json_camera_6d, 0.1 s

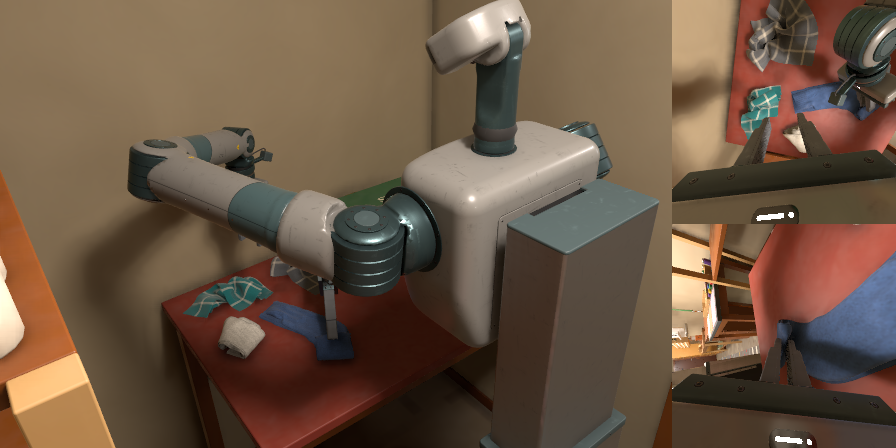R -8 267 1417, 9 92 -39, 2 39 92, 11. L -214 34 1501, 7 86 50, 83 23 -51, 49. Base. Camera 980, -7 -86 -50
{"right": {"position": [-0.008, 0.267, 1.417], "rotation": [-0.996, 0.089, -0.012, 0.023, 0.385, 0.922], "gripper": 0.011}, "left": {"position": [-0.214, 0.034, 1.501], "rotation": [0.555, -0.451, 0.699, 0.829, 0.230, -0.510], "gripper": 0.049}, "base": [0.000, 0.000, 0.000]}

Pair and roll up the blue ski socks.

{"right": {"position": [-0.009, 0.267, 1.420], "rotation": [-0.996, 0.092, -0.010, 0.028, 0.402, 0.915], "gripper": 0.026}, "left": {"position": [-0.214, 0.034, 1.501], "rotation": [0.555, -0.451, 0.699, 0.829, 0.230, -0.510], "gripper": 0.049}, "base": [0.000, 0.000, 0.000]}
